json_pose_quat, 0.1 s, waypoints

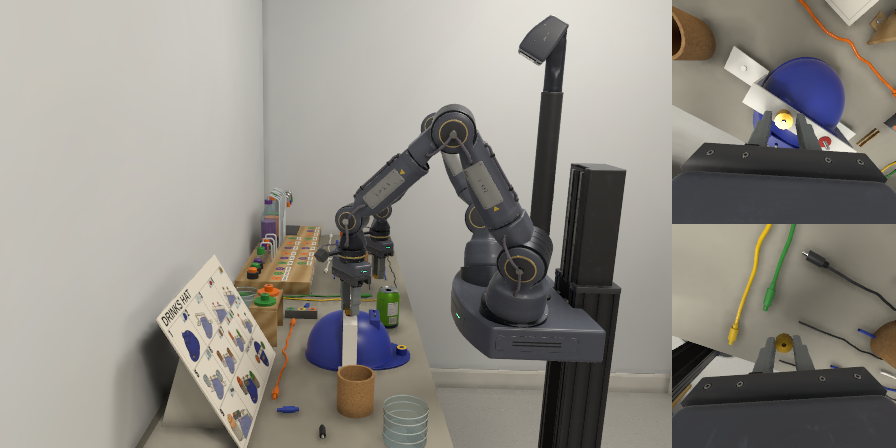R 377 -366 69, 1 0 -100, 50 -86 0, 25. L 459 158 144, 0 1 -100, 53 -85 -1, 34. Base. Camera 437 1487 648, 4 -98 -22, -100 -5 2
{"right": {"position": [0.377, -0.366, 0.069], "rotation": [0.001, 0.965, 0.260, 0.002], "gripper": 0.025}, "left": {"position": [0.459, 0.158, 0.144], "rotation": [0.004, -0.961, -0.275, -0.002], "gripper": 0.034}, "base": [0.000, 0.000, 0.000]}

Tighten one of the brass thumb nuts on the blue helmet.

{"right": {"rotation": [-0.002, 0.966, 0.260, 0.000], "gripper": 0.000}, "left": {"position": [0.459, 0.157, 0.144], "rotation": [0.002, -0.809, -0.587, -0.001]}}
